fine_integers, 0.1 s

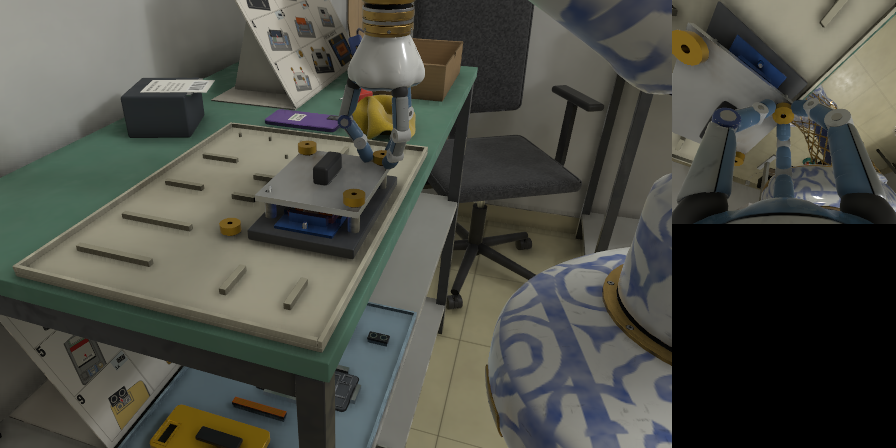R 323 -301 933, -1 0 -100, -100 7 1, 22, tips 0 -20 148, 16 9 148, -17 9 148. Base. Camera 326 355 1208, 8 -86 -51, -100 -9 -1
32276,-30134,93325,21386,-22937,-35,2192,0,-1966,14793,1580,932,14752,-1669,883,14765,0,0,0

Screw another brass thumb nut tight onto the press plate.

32286,-30133,93302,20261,-23937,-40,468,0,434,13493,-920,-568,12952,831,-417,12965,13,7,0
